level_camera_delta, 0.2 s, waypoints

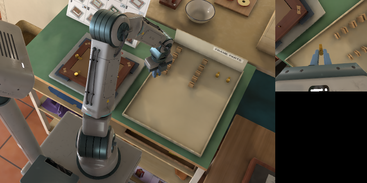R 134 1220 841, 0 100 1, 88 -1 47, 14. Base. Camera 1319, 3 85 52, 100 -4 0

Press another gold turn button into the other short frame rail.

R433500506500475500486 B500500500
